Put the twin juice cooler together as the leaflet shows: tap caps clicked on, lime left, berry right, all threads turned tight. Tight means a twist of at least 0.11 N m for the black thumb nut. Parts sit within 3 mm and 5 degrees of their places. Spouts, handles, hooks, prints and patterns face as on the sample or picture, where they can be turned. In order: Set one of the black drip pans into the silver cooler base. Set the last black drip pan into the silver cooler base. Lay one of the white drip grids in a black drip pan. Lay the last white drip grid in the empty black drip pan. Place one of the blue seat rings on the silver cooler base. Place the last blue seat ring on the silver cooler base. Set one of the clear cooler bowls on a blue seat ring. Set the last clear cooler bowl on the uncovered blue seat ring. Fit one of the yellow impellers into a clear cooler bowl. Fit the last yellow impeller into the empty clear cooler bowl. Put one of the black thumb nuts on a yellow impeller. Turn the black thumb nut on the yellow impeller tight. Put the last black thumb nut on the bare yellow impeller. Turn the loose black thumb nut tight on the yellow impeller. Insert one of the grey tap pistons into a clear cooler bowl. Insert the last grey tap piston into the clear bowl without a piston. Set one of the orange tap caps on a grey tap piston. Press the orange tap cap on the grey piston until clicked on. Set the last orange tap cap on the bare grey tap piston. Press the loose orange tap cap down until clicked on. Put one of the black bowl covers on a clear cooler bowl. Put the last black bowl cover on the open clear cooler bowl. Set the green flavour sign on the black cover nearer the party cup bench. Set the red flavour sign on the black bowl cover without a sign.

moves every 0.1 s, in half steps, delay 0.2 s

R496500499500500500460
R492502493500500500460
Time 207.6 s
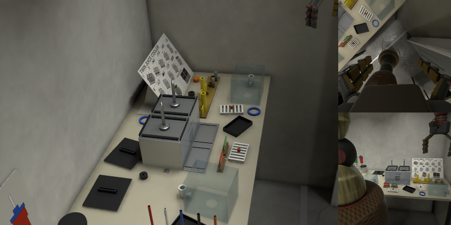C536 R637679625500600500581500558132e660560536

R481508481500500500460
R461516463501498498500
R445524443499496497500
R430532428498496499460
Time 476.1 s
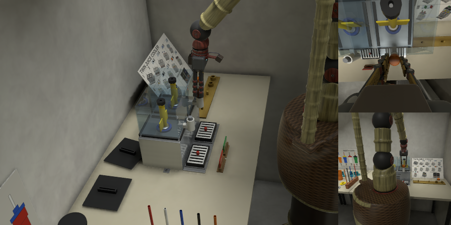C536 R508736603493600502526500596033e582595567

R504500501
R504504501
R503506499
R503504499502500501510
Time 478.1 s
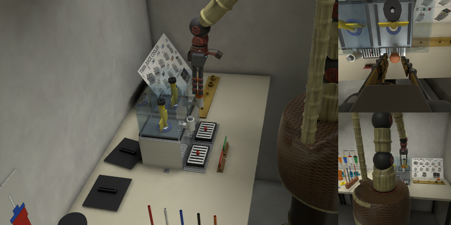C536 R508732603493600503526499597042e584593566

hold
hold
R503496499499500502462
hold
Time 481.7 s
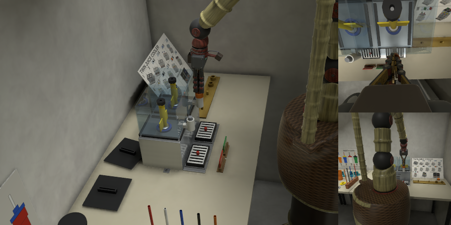C536 R508734603493600502526499597000e582594567

R530470537500500500540
R541470550500500500540
R544472560500500500540
R542486566500500500540
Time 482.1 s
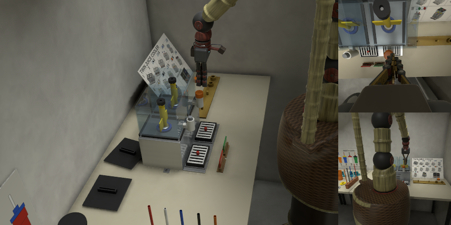C536 R512729609493600502526500597000e586592568

R540504567500500500540
R539524575503502499540
R539538583503502499538
R538546592
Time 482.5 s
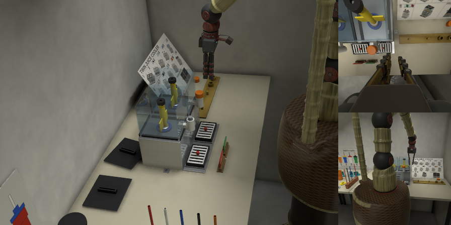C536 R521728624493600502526500597027e591592572

R536550599
R531552602
R525554602
R514554603
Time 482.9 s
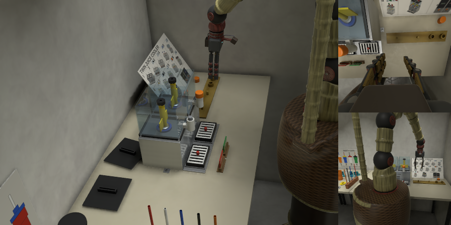C536 R528738645493600501526500597061e588598585

R505554604
R497552604
R490552604
R480554603
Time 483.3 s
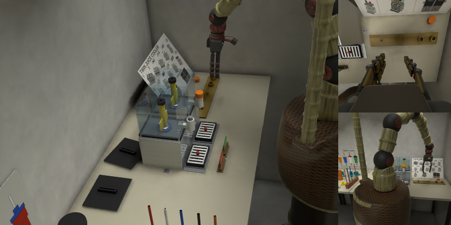C536 R530751668494600501526500597061e583610602

R473552600
R463552597
R456552595
R449552589
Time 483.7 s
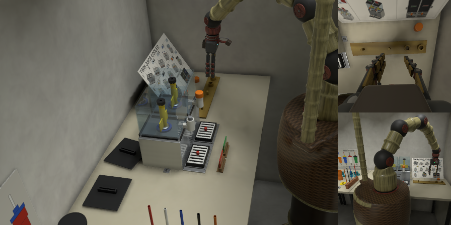C536 R525763691494600501526500597061e578627618

R448550584
R451544577503502503500
R456540568
R465530552
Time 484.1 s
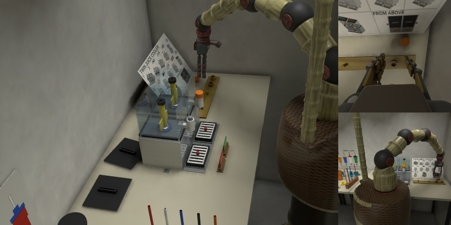C536 R515775711494600501526500596061e571651631

R477520535
R485508521
R493504510
hold
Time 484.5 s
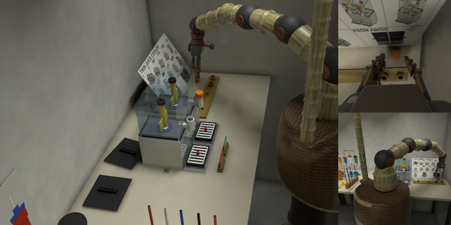C536 R508781721494600502527500596061e567672637

hold
hold
hold
hold
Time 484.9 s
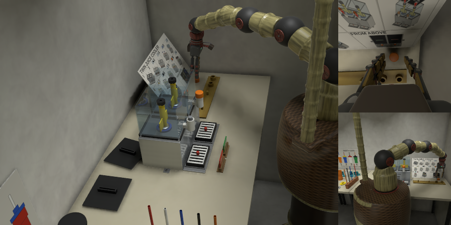C536 R507782723493600502527500596061e567676638

hold
hold
R502494494
hold
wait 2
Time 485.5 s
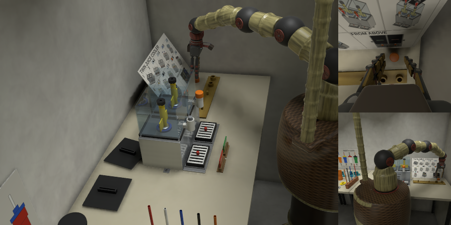C536 R507782722493600502527499596061e567676638

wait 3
R503506497500500500488
R503516497
R504528495
R504532495
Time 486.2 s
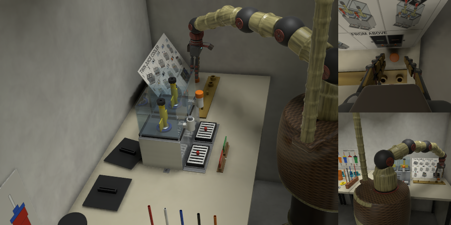C536 R507782722493600503527499596061e567676638

R503526497
R505516497
R506504495
hold
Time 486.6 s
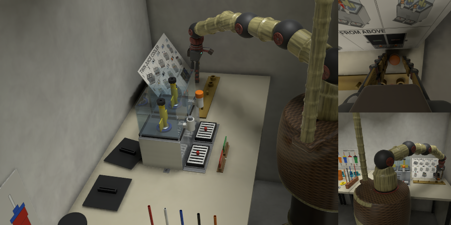C536 R506790722493600502527500596049e566682638

hold
R503496497500500500478
R503498497
hold
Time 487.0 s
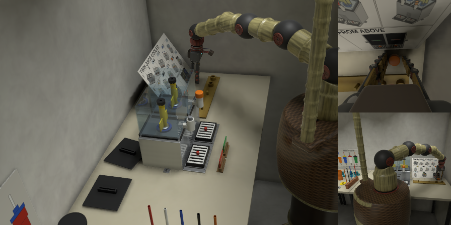C536 R507790722493600503527499596049e566683638

hold
hold
hold
hold
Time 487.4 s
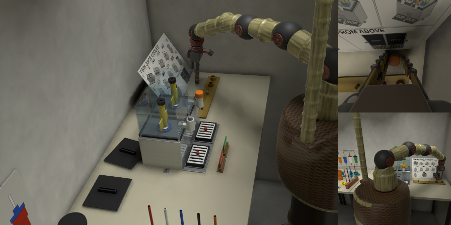C536 R506791722493600502527499596040e566683638

hold
hold
R506494495500500500492
hold
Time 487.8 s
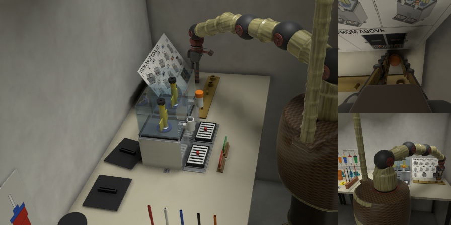C536 R506791722493600502527499596033e566683638

R503496497
hold
hold
hold
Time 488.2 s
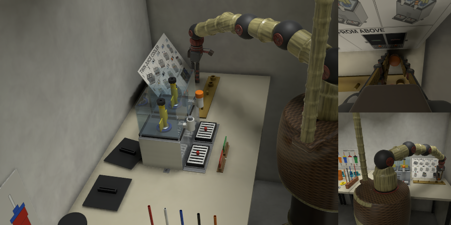C536 R507791722494600502527500596033e566683638

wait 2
R504482493
R506468487
R507460471
R511462451
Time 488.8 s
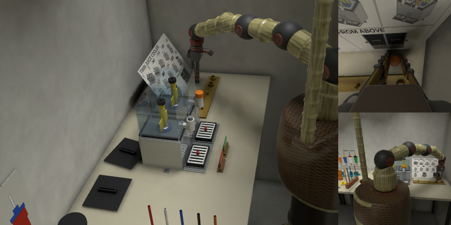C536 R507790722494600502527500596033e566682638

R511454430
R514446416
R517440405
R517436398
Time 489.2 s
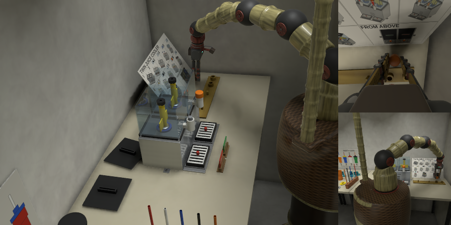C536 R508782713493600503527499596033e567663633

R516434396
R515434398
R515436398
R517436398
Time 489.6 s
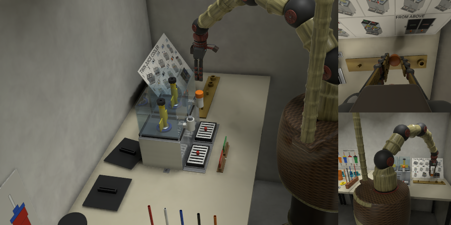C536 R511769691493600504527498596033e569638621

R518434397
R518434397
R515434398
R513436397
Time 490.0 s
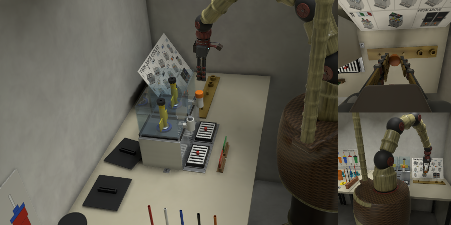C536 R514757671493600504527499596033e574619605

R511434399
R508436395
R506436395
R504436394
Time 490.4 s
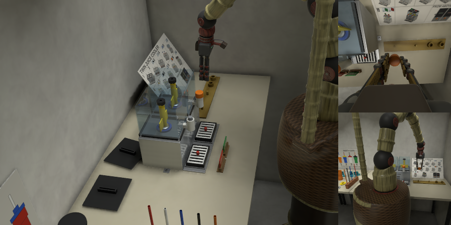C536 R517742646493600504527499596033e580604589

R500442393
R497452390
R487468387
R480482385
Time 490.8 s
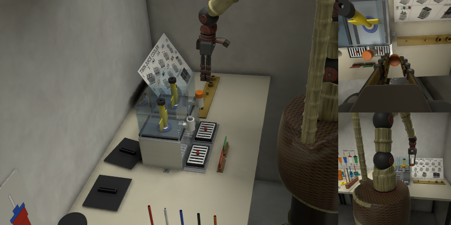C536 R517729622493600504527498596033e588593573

R474490383
R469494384
R462498386
R454502391
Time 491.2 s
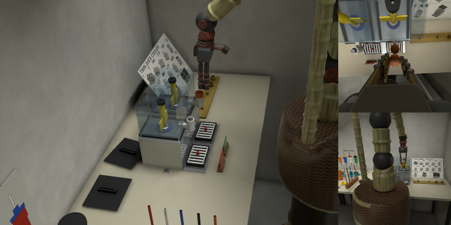C536 R513725597493600504527498596033e592589561

R449506402
R451508415
R462508436
R472504456
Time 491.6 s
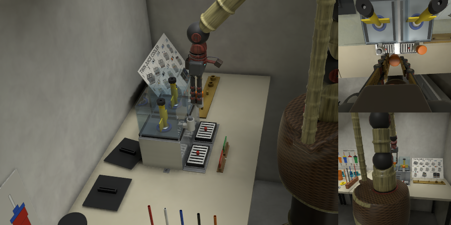C536 R504726574494600503527498596033e587590554

R485502474
R492498487
hold
hold
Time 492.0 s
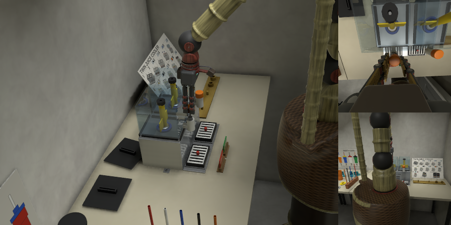C536 R497728563493600503527499596033e582592551

hold
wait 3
R504498501
hold
hold
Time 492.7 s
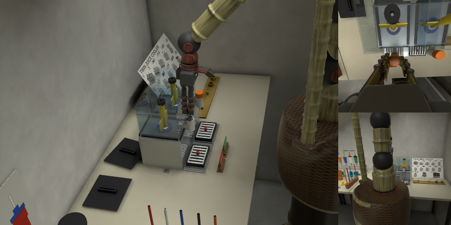C536 R496728563493600502527500596033e582592551

hold
R503496499
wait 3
R503508499
R503522499
R502526501
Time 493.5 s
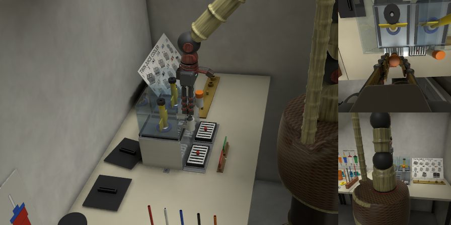C536 R496729563493600502527500596033e582592551

R502522501
R504516499
R504510499
R504502499
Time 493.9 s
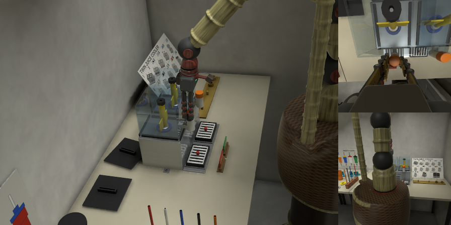C536 R496735563493600502527500596033e578595552

hold
hold
R503500499
R503504499
R503506499
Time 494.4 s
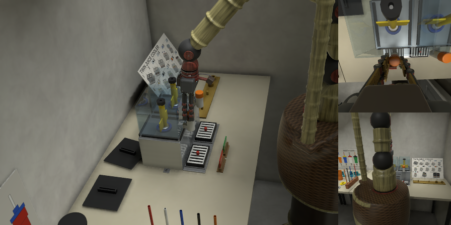C536 R496736563493600502527500596033e577595552

R502504501500500500510
R502500501
hold
hold
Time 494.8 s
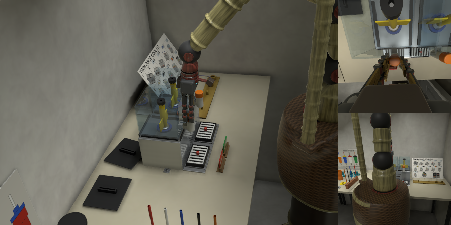C536 R496738563493600502527500596033e576596552

hold
hold
R504494499
R504484499
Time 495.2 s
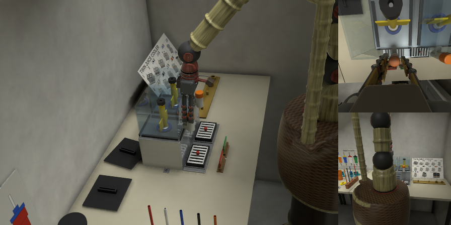C536 R496738563494600502527500596043e576596552

R504472499
R504468499
R507472498500498500500
R504482499
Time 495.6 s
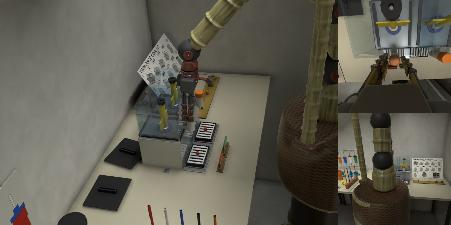C536 R496735563493600502527500596043e578595552

hold
hold
R503498499500500500460
R504496499500500500460
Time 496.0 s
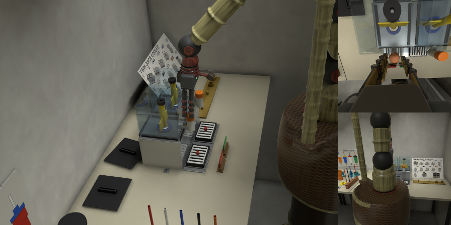C536 R496732563493600502526500597043e580593551

R504496499500500500460
R504496499
hold
hold
hold
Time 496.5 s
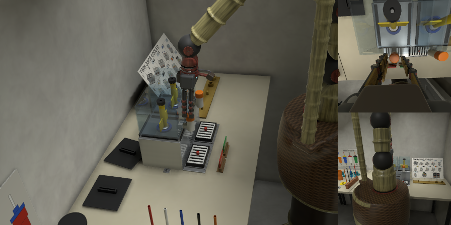C536 R496732563494600502526500597043e580594551

hold
R503496499499500502461
hold
R504496501500500500500
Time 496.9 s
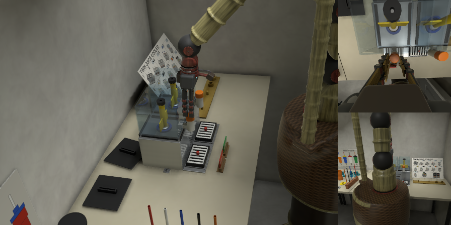C536 R496732563493600502526500597027e580594551

hold
hold
hold
hold
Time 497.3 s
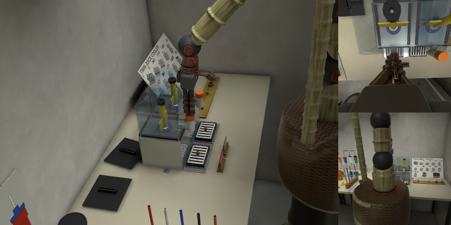C536 R496732563493600502526500597000e580593551

R504502499
R503508499
R503510499
R503506499
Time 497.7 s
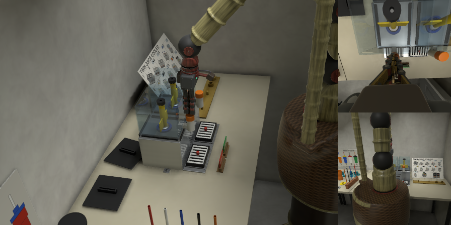C536 R496732563493600502526500597000e580594551

R504502499
hold
hold
R502510501
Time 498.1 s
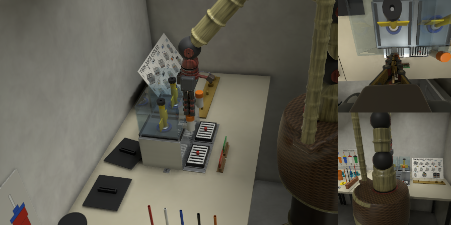C536 R496734563493600502526500597000e579594552

R500516500
R497524501
R495532503
R492538504
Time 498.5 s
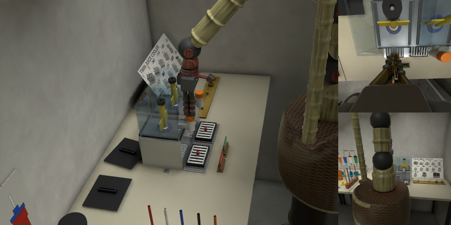C536 R496734563494600502526500597000e578595552

R488540505
R488542505
R488540505
R488530505
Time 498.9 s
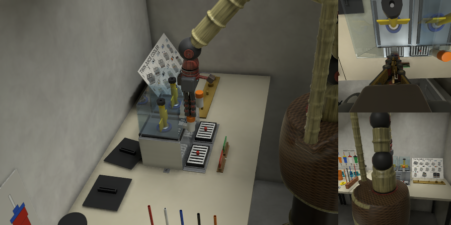C536 R497735562494600501526500597000e576596552

R492518504
R495506503
R502498501
R507496498
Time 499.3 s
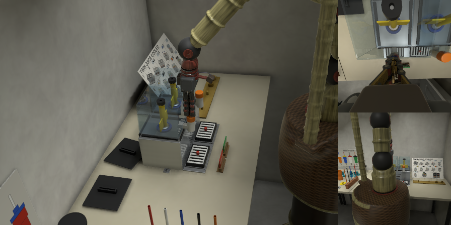C536 R496735563494600502526500597000e576596552

hold
hold
hold
R506500500
